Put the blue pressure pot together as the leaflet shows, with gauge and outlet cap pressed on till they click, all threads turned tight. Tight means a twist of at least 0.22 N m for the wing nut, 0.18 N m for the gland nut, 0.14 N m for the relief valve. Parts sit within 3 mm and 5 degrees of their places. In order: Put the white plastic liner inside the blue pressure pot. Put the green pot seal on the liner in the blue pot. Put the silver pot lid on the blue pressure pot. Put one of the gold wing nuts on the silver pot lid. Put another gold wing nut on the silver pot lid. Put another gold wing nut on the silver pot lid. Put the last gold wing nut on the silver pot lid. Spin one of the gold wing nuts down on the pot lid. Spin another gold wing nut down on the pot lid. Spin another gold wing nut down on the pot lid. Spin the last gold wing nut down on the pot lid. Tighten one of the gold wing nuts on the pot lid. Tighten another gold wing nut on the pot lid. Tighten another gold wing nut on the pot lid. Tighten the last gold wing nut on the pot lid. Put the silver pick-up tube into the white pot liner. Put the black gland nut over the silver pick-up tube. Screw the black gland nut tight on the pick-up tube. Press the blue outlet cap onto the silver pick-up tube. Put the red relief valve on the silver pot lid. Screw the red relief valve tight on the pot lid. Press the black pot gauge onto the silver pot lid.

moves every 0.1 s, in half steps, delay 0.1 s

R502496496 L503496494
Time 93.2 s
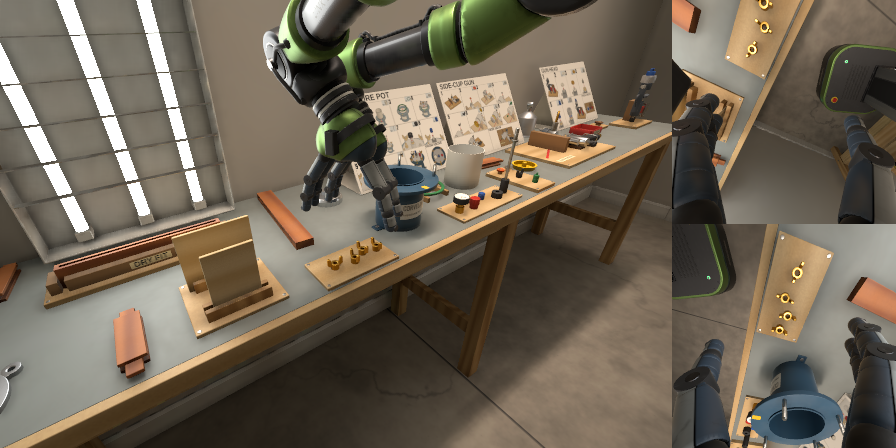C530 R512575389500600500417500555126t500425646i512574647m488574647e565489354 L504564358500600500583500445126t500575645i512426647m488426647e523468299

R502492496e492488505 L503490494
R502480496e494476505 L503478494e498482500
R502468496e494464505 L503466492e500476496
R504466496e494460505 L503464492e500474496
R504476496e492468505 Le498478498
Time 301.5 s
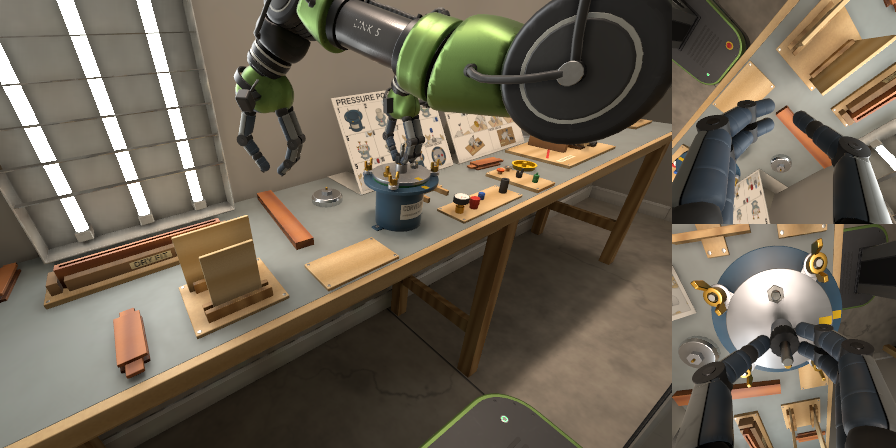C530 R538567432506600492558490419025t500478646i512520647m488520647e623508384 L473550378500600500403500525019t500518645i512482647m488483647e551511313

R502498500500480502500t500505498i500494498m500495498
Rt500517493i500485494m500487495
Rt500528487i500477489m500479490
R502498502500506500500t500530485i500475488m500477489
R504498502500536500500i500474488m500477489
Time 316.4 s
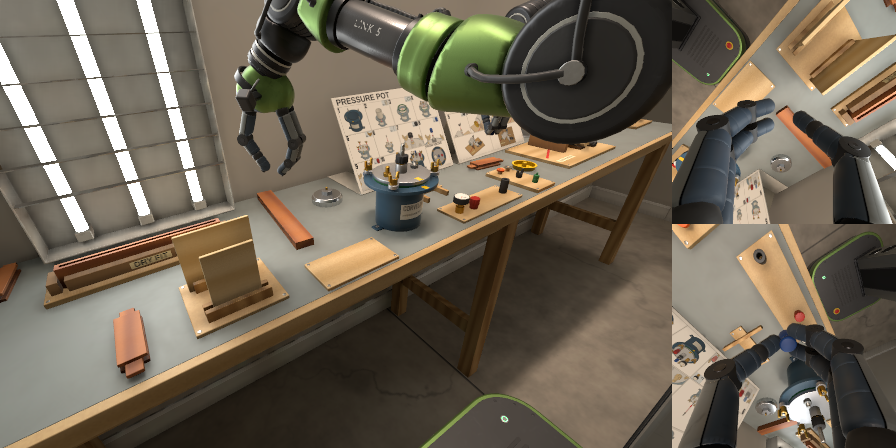C530 R596556455501600494515494401005t500489644i512512646m488511646e646511369 L474550378500600500403500525019t500518645i512482647m488483647e550511313

R376476449
R367492446
R365500446
R365502446
R365502444
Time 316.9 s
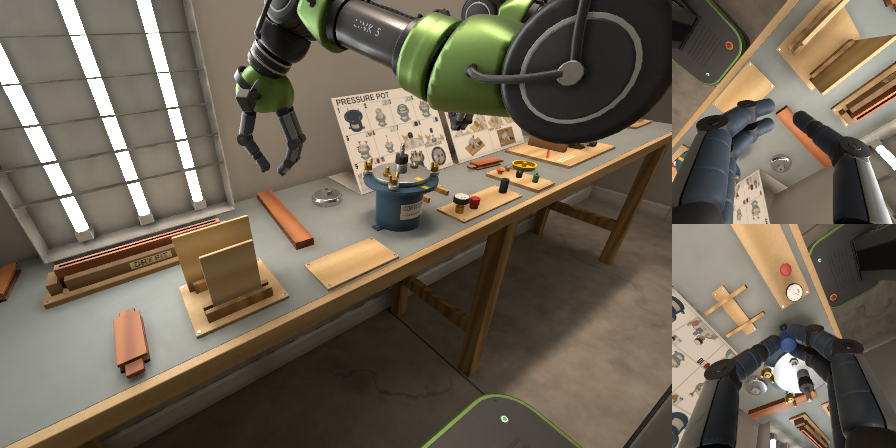C530 R567552444501600494515493401005t500489644i512512646m488511646e637511379 L474550378500600500403500525019t500518645i512482647m488483647e550511313

R369502446
R376502449
R393502455498500500500
R416500463
R443500474
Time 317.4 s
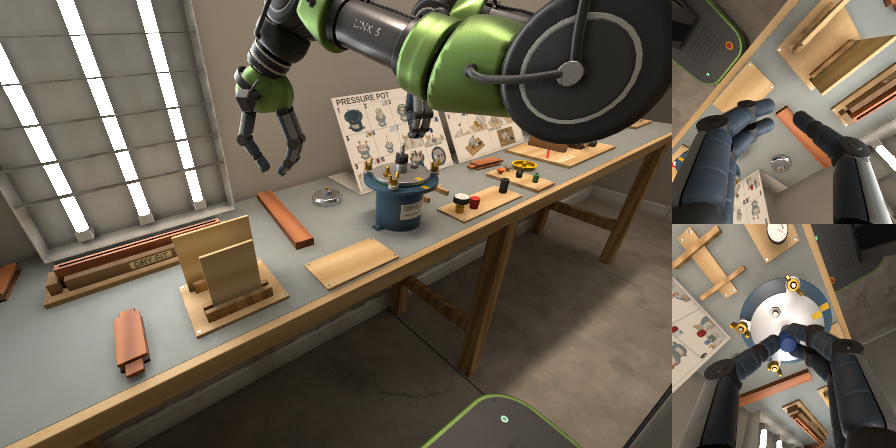C530 R542553434502600493515493401005t500489644i512512646m488511646e621508384 L473550378500600500403500525019t500518645i512482647m488483647e551511313

hold
hold
R500498498
hold
R502498500500500502500
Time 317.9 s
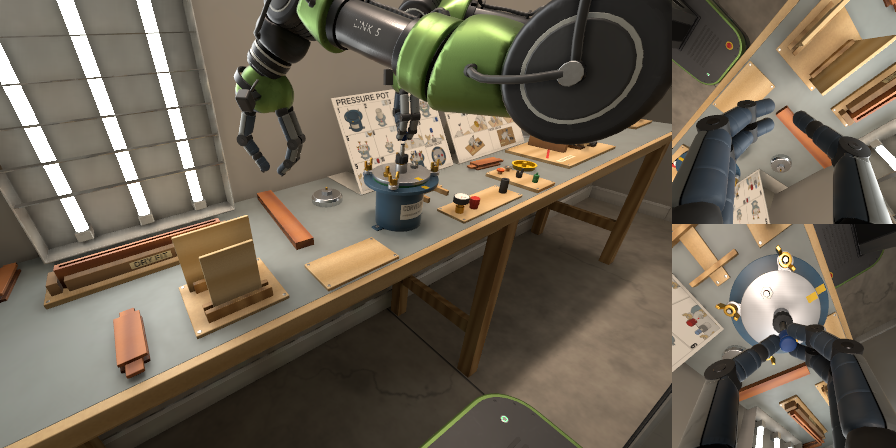C530 R538553432501600493515492401005t500489644i512512646m488511646e618507385 L474550377500600500403500525019t500518645i512482647m488483647e551511313

hold
R504502502498500504500
R504504502496500504500
R504504502496500504500
R504504500
R504510500500500502500
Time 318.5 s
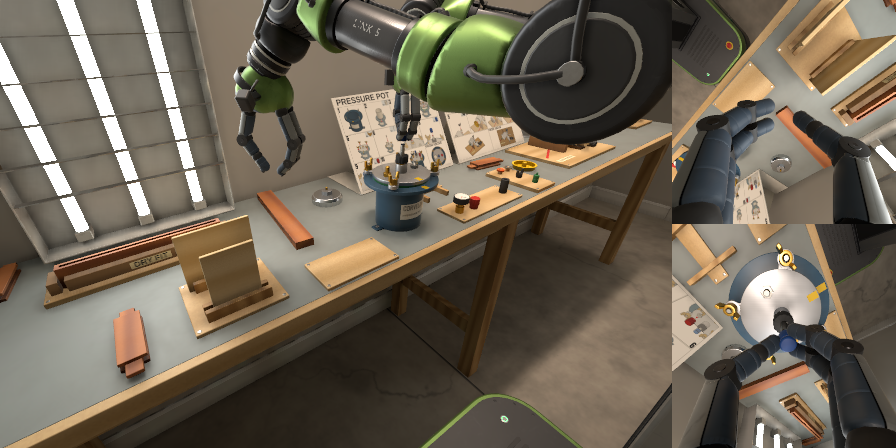C530 R538554433499600491515491401005t500489644i512512646m488511646e619508385 L473550377500600500403500525019t500518645i512482647m488483647e551511313

R502518498
R502524498i500487495m500489495
R502524498
R502526500
R502524500
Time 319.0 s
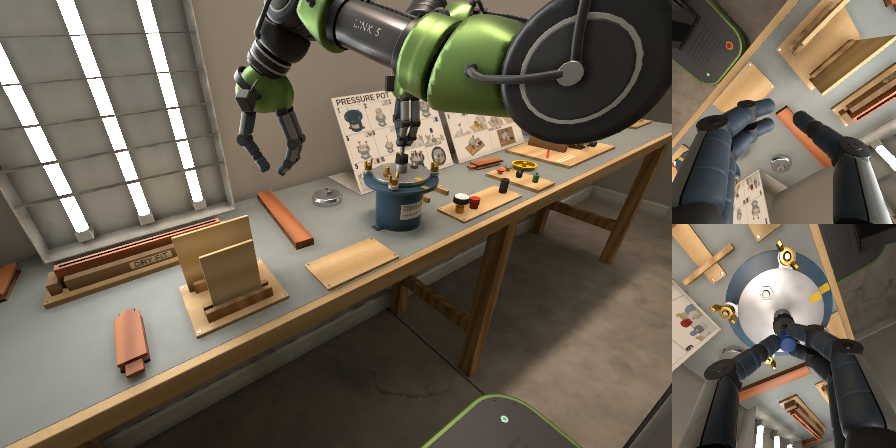C530 R538558432498600491515492401005t500489645i512512646m488511646e620508384 L473550378500600500403500525019t500518645i512482647m488483647e551511313

R502518500
hold
hold
hold
hold
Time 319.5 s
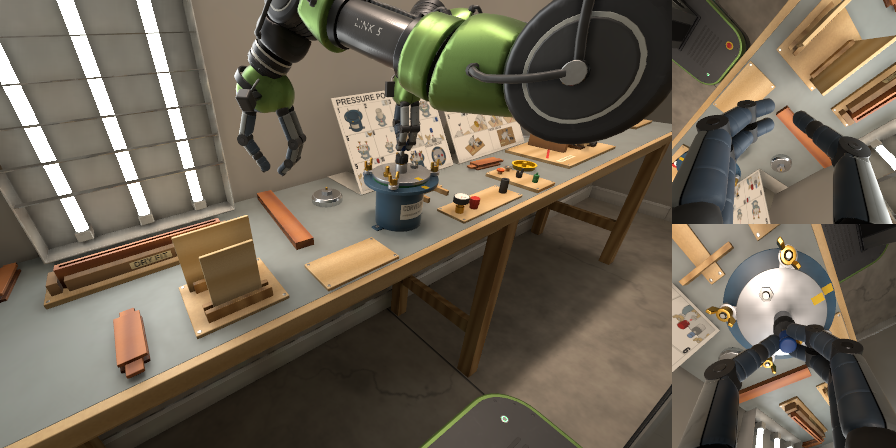C530 R538560433498600492515492401005t500489644i512511646m488511646e620508384 L474550377500600500403500525019t500518645i512482647m488483647e551511313

R502500498
R502490498
R502490498
hold
hold
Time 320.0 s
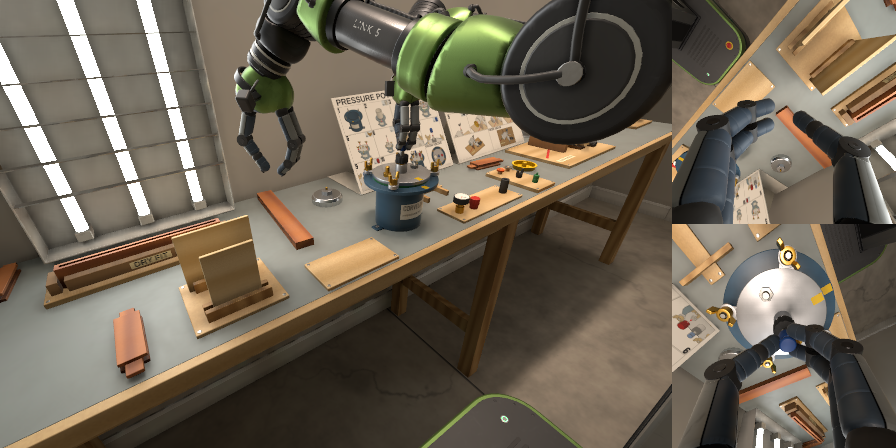C530 R538559433499600491515491401005t500489645i512512646m488511646e620508384 L473551378500600500403500525019t500518645i512482647m488483647e550511313

hold
R502496500
R502498500t500509497i500491496m500492497
Rt500503499i500497499m500497499
Rt500499500i500501500m500501500
R502496500t500498500i500502500m500502500
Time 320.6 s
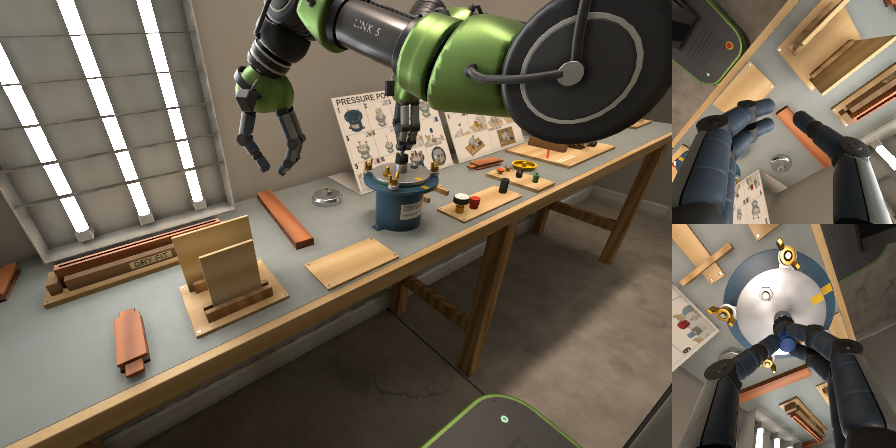C530 R538559432498600491515492401007t500488645i512512647m488512646e620508384 L474550377500600500403500525019t500518645i512482647m488483647e551511313

R502492500t500497500i500503500m500503500
R504472500t500496500i500504500m500504500
R514454501i500504500
R547456507t500489500i500512499m500512499
R584472515500500498500i500510499m500510500
R617486522t500492500i500507500m500508500
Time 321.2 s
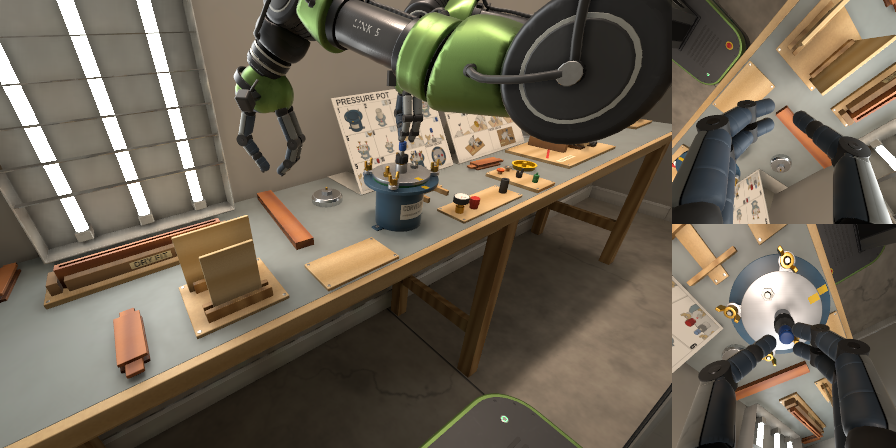C530 R542553433498600491515492401024t500479645i512521647m488520646e624509383 L473550378500600500403500525019t500518645i512482647m488483647e551511313

R636492526502500498500
R644496529
R646496529502500498500t500499500
R644502529502500498500
R640514527
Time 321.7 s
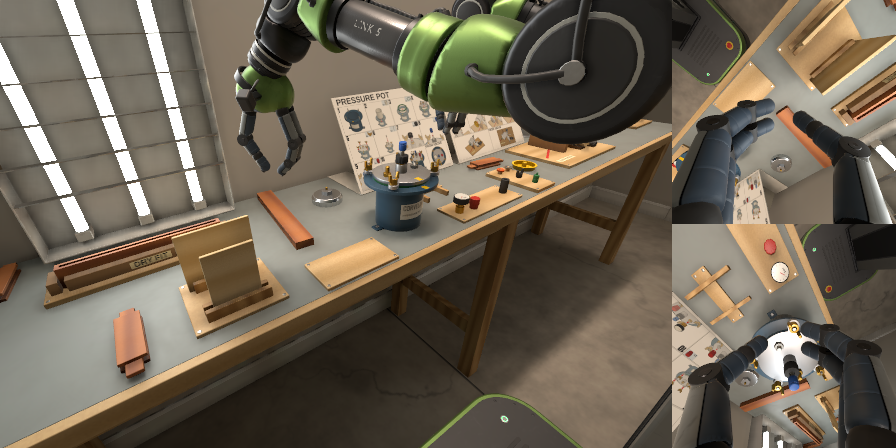C530 R567552438499600492515492401034t500474645i512526647m488526646e639511376 L474550378500600500403500525019t500518645i512482647m488483647e551511313

R619548521502500496500
R592584516
R557616508
R528632503
R510636499502500500500
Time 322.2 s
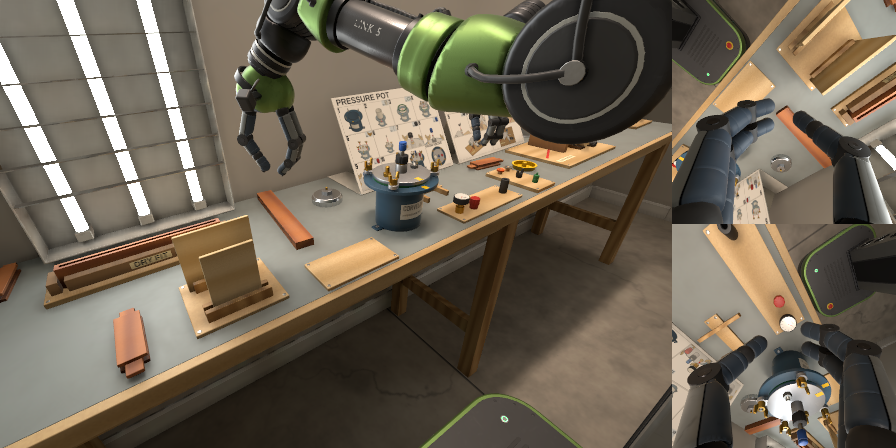C530 R590563443501600492515492401035t500473645i512526647m488526646e650510366 L474550378500600500403500525019t500518645i512482647m488483647e550511313

R504628500
R502606498
R502580498
R502548498
hold
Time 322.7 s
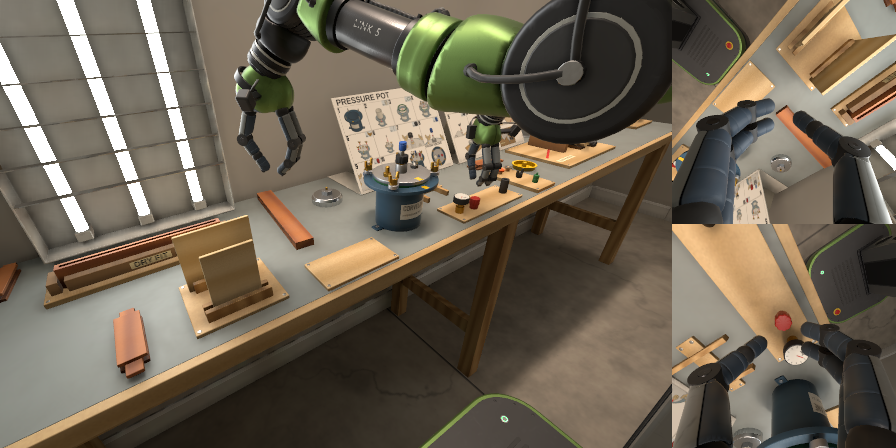C530 R591588443501600493515492401035t500473645i512526647m488526646e649510367 L474550378500600500403500525019t500518645i512482647m488483647e550511313

hold
hold
hold
R500518498
R500538498
R500552498
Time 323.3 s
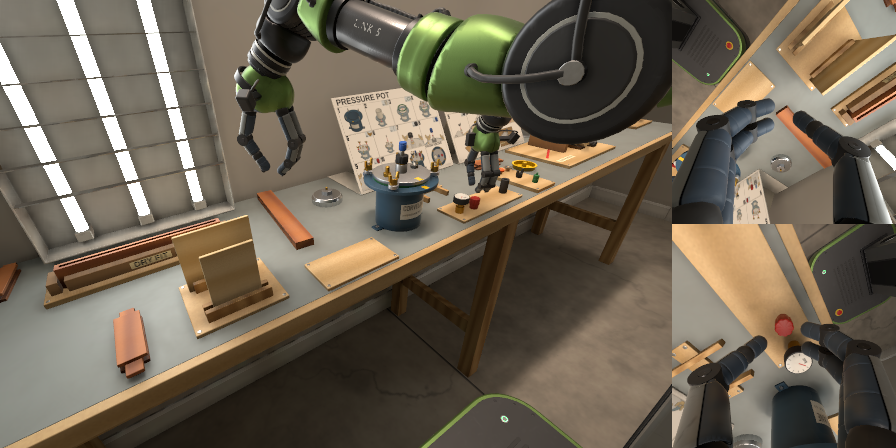C530 R591592443501600493515493401035t500473645i512526647m488526646e648510368 L474550378500600500403500525019t500518645i512482647m488483647e550511313

R502550498
R502536498
R502520500t500504500i500495500m500496500
Rt500505500
Ri500494500m500496500
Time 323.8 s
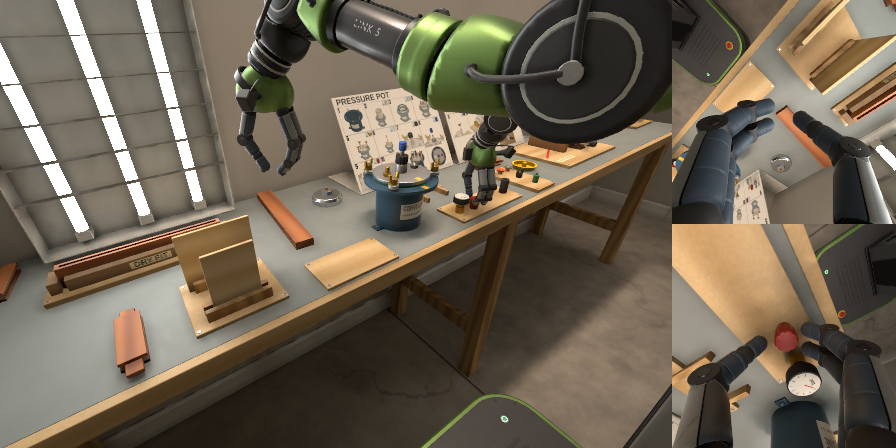C530 R591601443501600493515493401032t500475645i512524647m488524646e646511370 L474550378500600500403500525019t500518645i512482647m488483647e550511313

R500502498t500505500i500494500m500496500
Rt500505500i500494500m500496500
Rt500505500i500494500m500496500
R502500500t500505500i500497500m500496500
Rt500499500i500500499m500496500
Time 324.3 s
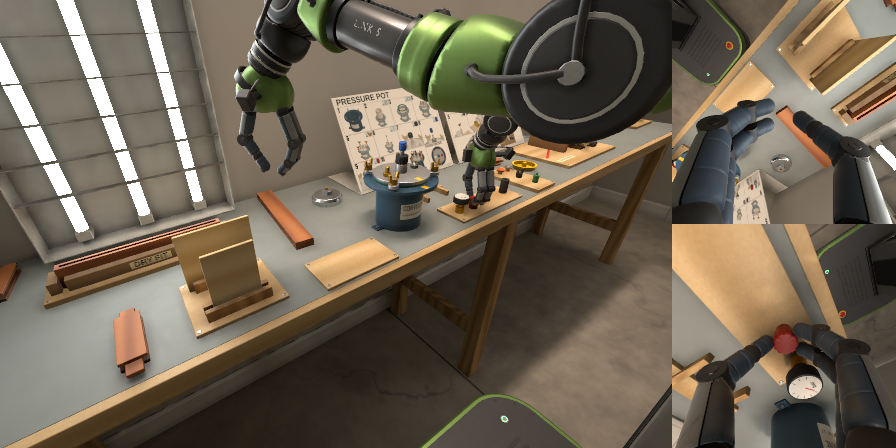C530 R591602443501600493515493401020t500481646i512518647m488519646e646511370 L474550378500600500403500525019t500518645i512482647m488483647e550511313

Rt500501500i500497499m500499500
Rt500506498i500493498m500497499
Rt500512496i500490497m500494498
R502488498t500511496i500491497
R502468498
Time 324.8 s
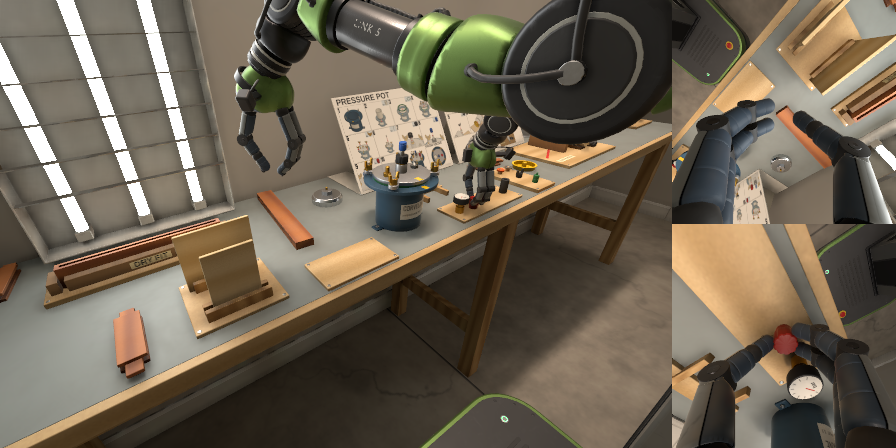C530 R591602443501600493515493401018t500482646i512516647m488518647e646511370 L474550378500600500403500525019t500518645i512482647m488483647e550511313

R500440498i500491497m500493498
R502418498
R500394498
R502374498i500490497
R500360500t500511496i500489497m500492497
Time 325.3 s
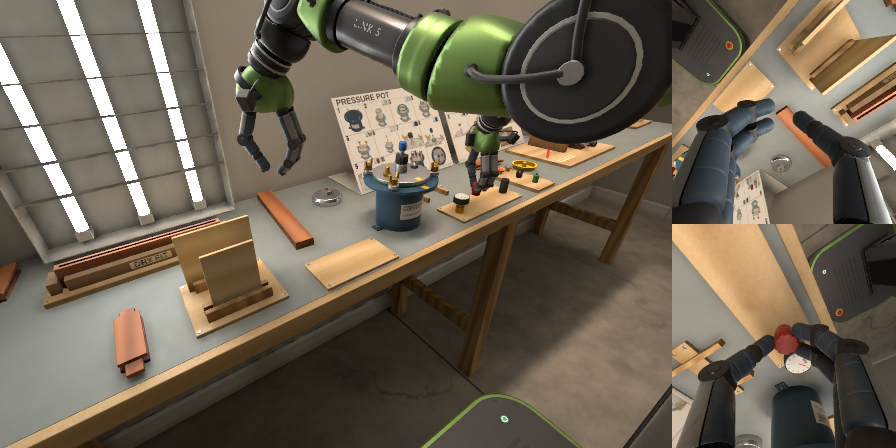C530 R591587443501600493515493401017t500483645i512516647m488517646e650510366 L474550378500600500403500525019t500518645i512482647m488483647e550511313

R502354498t500512495i500488496m500491496
R494352497500498500500
R479354496500494500500t500513495m500491497
R451376491500484500500
R412410487498474498500
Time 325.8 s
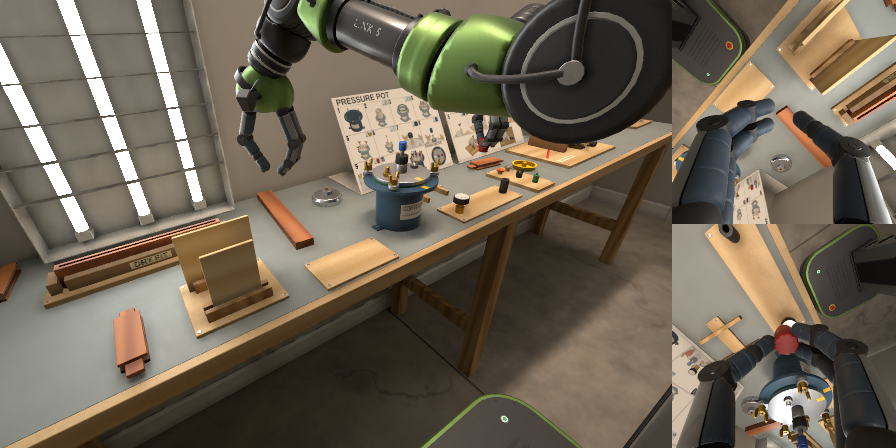C530 R589556443500600494516494402016t500483645i512516647m488517646e649510367 L474550378500600500403500525019t500518645i512482647m488483647e550511313

R379448483498466498500
R361474483498460498500
R355490481498458500500
R353498480498458500500
R371520482498464502500
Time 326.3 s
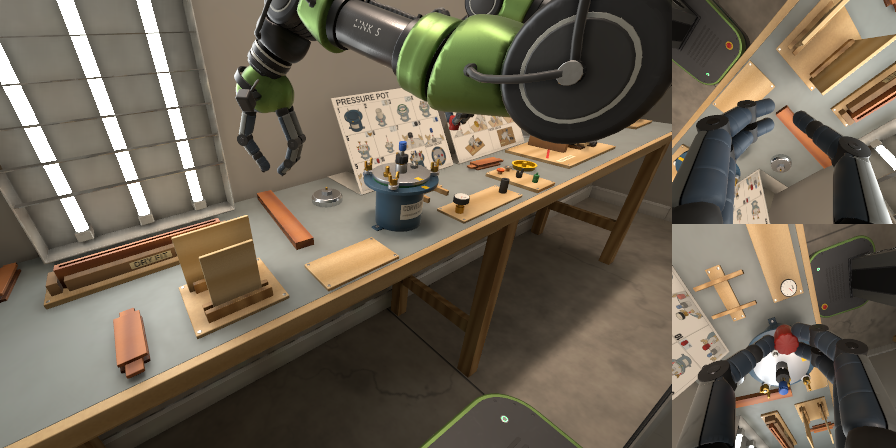C530 R566548441503600494538493408016t500483645i512516647m488517646e638511377 L473550378500600500403500525019t500518645i512482647m488483647e550511313

R404554486498474502500
R443578490500484502500
R473580495500492502500
R494562497
R502536500
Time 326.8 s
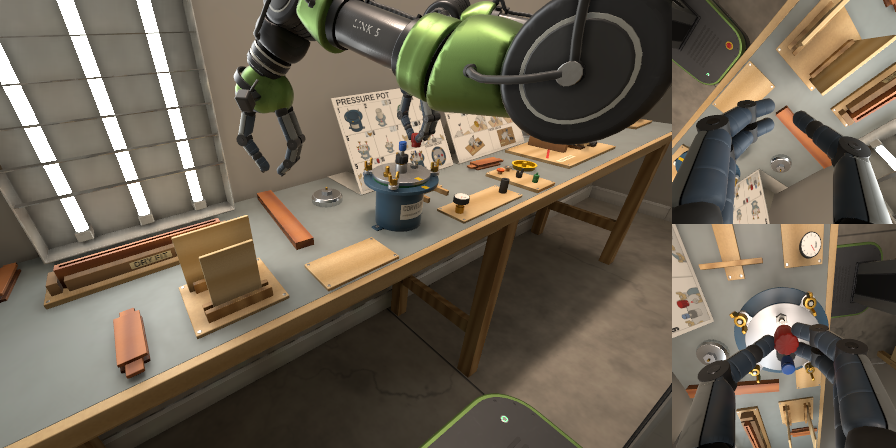C530 R547559438505600493555492417016t500483645i512516647m488517646e628509383 L473550378500600500403500525019t500518645i512482647m488483647e551511313

hold
hold
hold
hold
R504502500498500500500
R504504500498500498500
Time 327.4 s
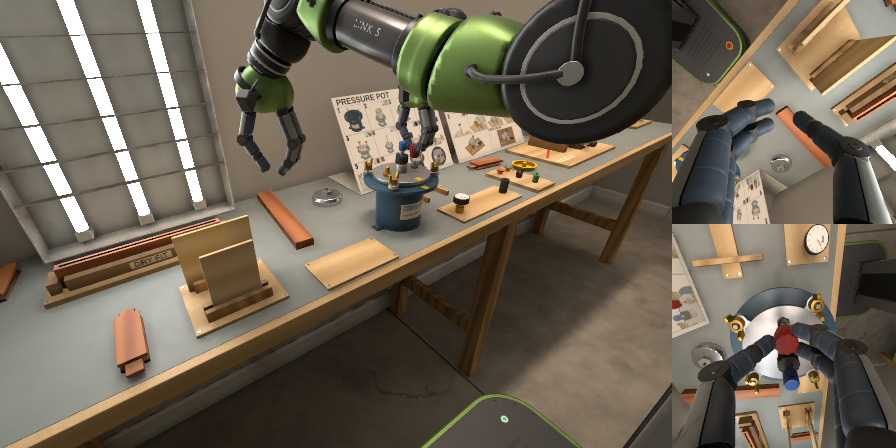C530 R547563438504600494555492417016t500483645i512516647m488517646e628510383 L473550378500600500403500525019t500518645i512482647m488483647e551511313

R504504500
R502504500498500498500
R502514500
R502524500
hold
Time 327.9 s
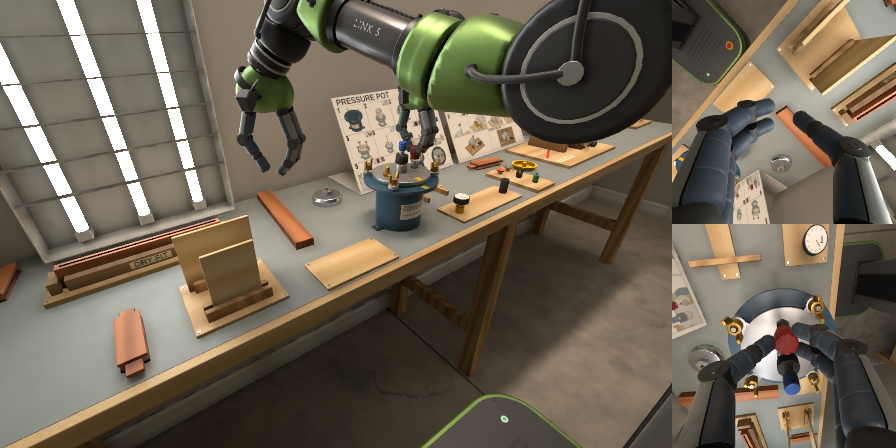C530 R547564438505600492555490417016t500483645i512516647m488517646e628509383 L474550378500600500403500525019t500518645i512482647m488483647e551511313

R502512498
hold
hold
R504500500500534500500
R504498500500568500500t500511496m500490496
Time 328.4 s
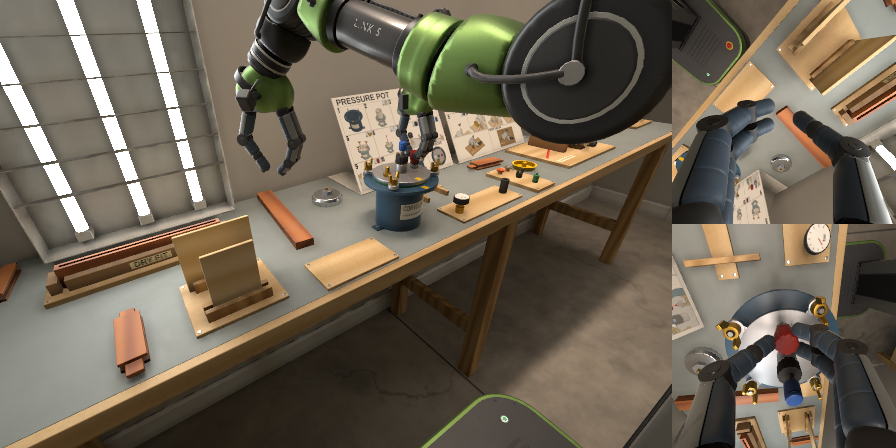C530 R547567438505600492554490416016t500483645i512516647m488517646e627509383 L474550377500600500403500525019t500518645i512482647m488483647e551511313

R506498499500592500500
R506498499500596500500
R504498500502570500500
Rt500508498i500491497m500493498
hold
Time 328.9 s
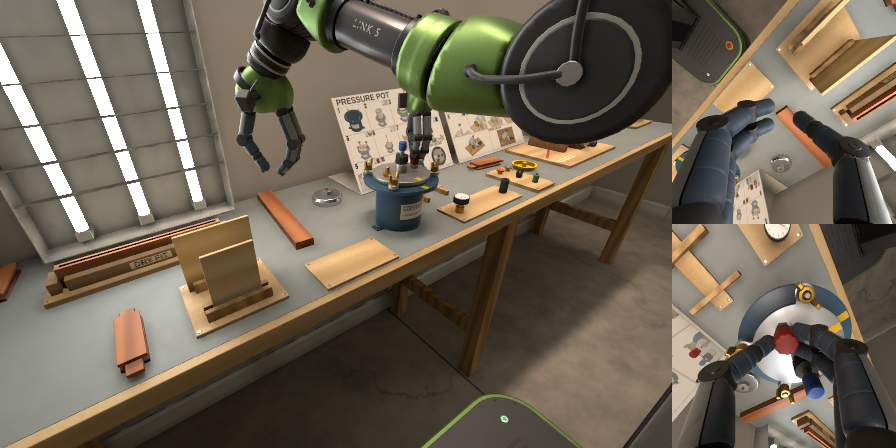C530 R548567438500600490501490400016t500483645i512516647m488517646e624509385 L473550378500600500403500525019t500518645i512482647m488483647e551511313

R502498500500504500500
Rt500508497
hold
Rt500504499i500495499m500496499 Lt500506500i500495500m500494500
Rt500500501i500499500m500499500
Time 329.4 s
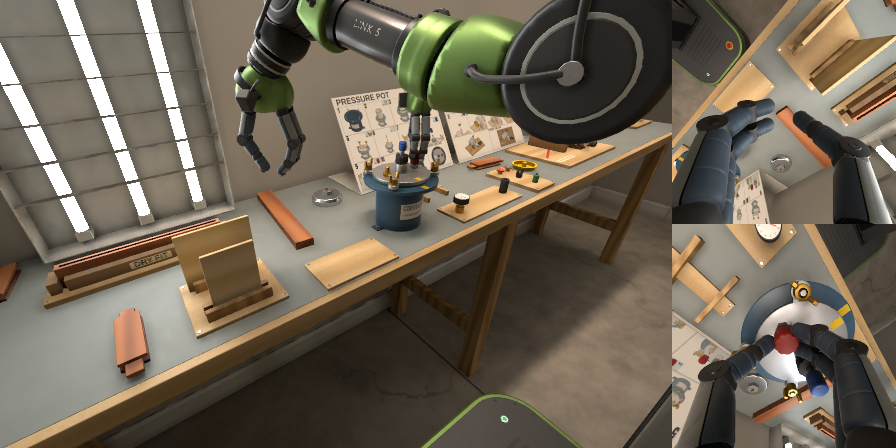C530 R548567438500600490498490400017t500483645i512516647m488517646e623508385 L473550378500600500403500525019t500518645i512482647m488483647e551511313

R502496498t500498500i500501500m500501500
Rt500497500i500503500m500503500
R502484498t500496499i500504499m500504499
R502464500t500495500i500506499m500505500
R502440500m500503500
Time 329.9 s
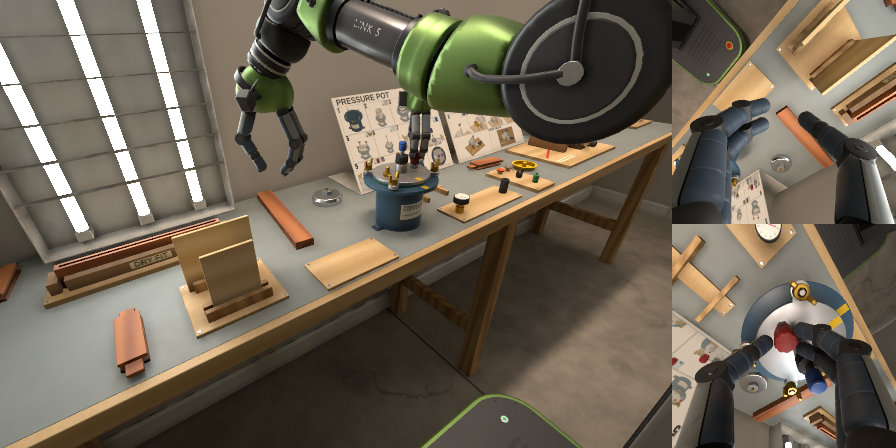C530 R548564438500600490498490400026t500478645i512521647m488522646e623509385 L473550378500600500403500525030t500524645i512477647m488477647e551511313

R502424500t500498500i500503500
R519428506500502500500
R549446521
R582468537502504500500 L513498507500502500500
R608484551504506500500 L531498523500504500500
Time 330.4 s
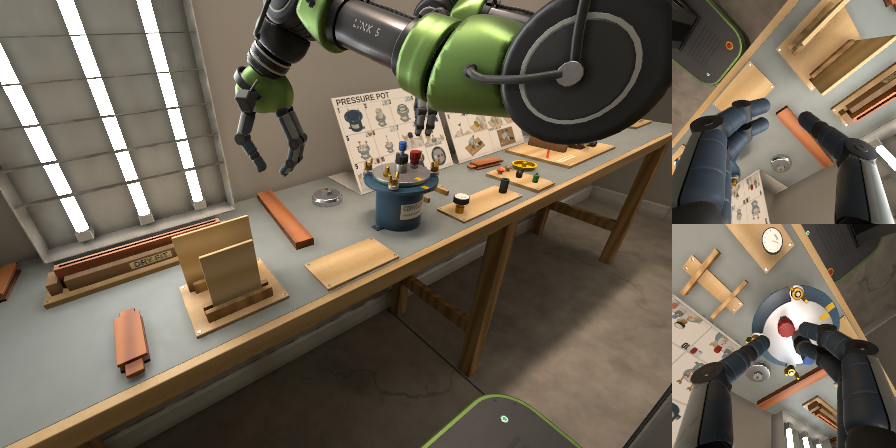C530 R554552441499600491497491400030t500476645i512524647m488523646e626509384 L474550378500600500403500525030t500524645i512477647m488477647e551511313

R623492557506506499500 L557498544500508498500
R629496561506506499500i500499500 L579500564500512498500
R631498562506508499500 L597500578500516496500
R631498562508508499500 L608500587500518496500
R631498560508508497500 L614500592500520496500
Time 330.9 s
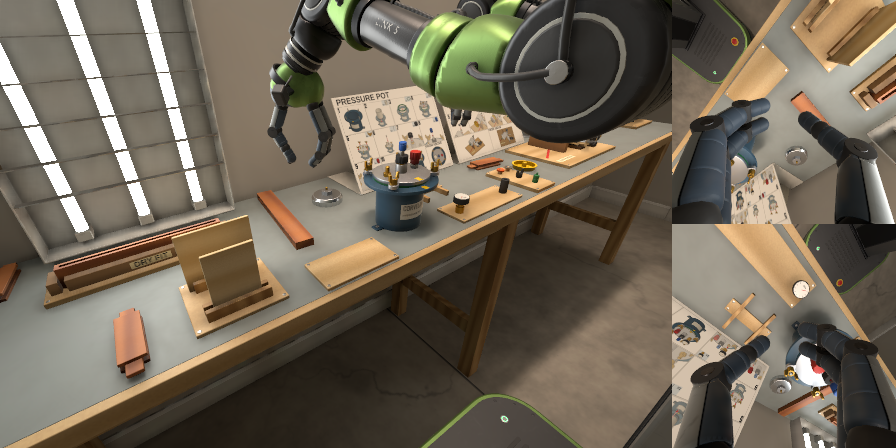C530 R580551454499600494491494401029t500476645i512523647m488523646e638511379 L490551391501600499406501534030t500524645i512477647m488477647e550511313

R629498561508506497500 L615500594500520496500
R625498559506506499500 L617500594499520494500
R619498556506506499500 L616500592497518494500
R604498547506506499500 L617500594497518494500
R582498537 L617500594500518496500
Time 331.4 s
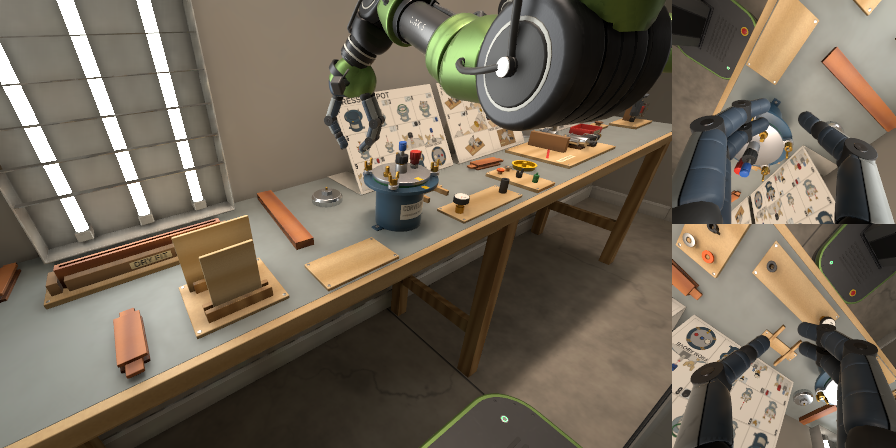C530 R605551466499600498487498401029t500476645i512523647m488523646e642511374 L514551411504600497412505547030t500524645i512477647m488477647e548511322

R557498526504504498500 L615500594500520496500
R532498513504502498500 L614500592500520496500
L612500591499518494500
L606500585499518494500
L590504571500514496500
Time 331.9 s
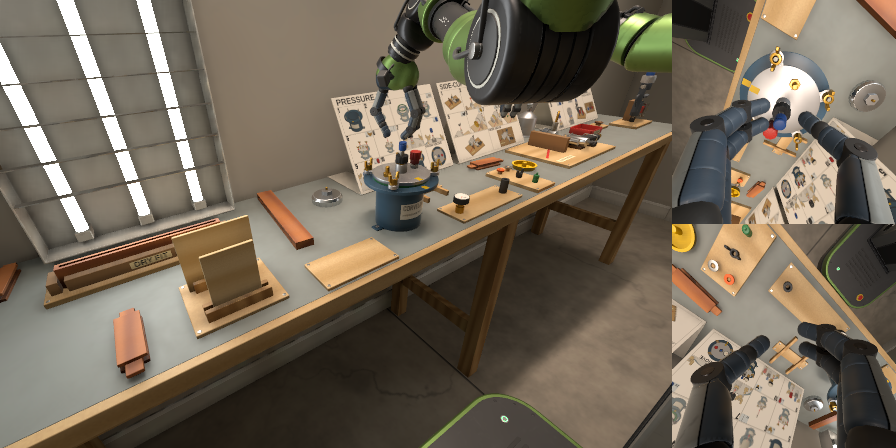C530 R613551470500600500485500401029t500476645i512523647m488523646e642511374 L536551429505600495418507557030t500524645i512477647m488477647e549509334

R500498498 L566512551500512496500
L541514530
hold
hold
hold
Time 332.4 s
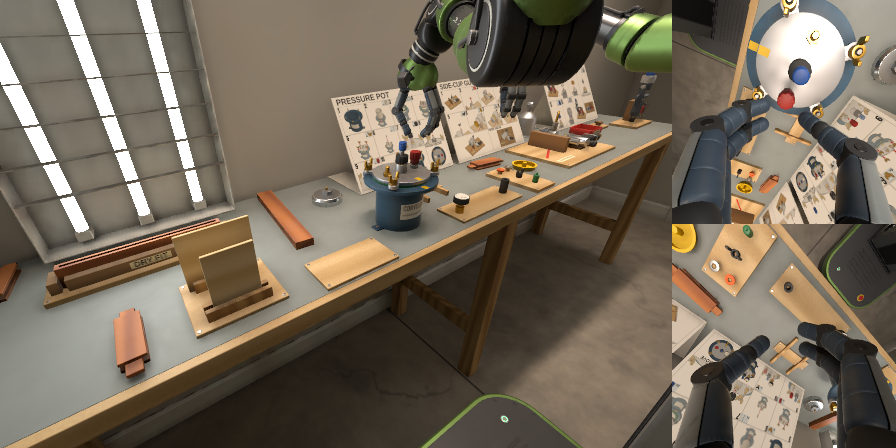C530 R613551470500600500485500401029t500476645i512523647m488523646e642511374 L547553438507600494422509562030t500524645i512477647m488477647e552506344

L500500498
hold
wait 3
R498498496
hold
hold
